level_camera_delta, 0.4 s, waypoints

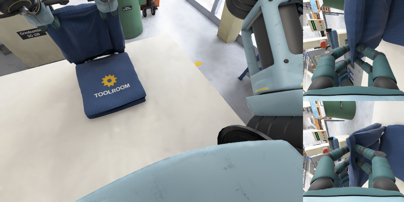R -170 231 546, -32 59 75, 24 81 -54, 3, tips 17 -11 130, 19 8 128, -19 9 129, -19 -11 130. L -345 230 469, -32 59 74, 24 81 -54, 2, tips 19 9 128, 19 -9 129, -19 -9 129, -19 8 128. Base. Camera 541, 0 86 51, 100 0 0

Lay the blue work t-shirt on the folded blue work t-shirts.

R552602396490500496497t501524486i500468477m500466475r500536474 L552603395490500495498t499479488i500534475m500533476r500468476 B500500500
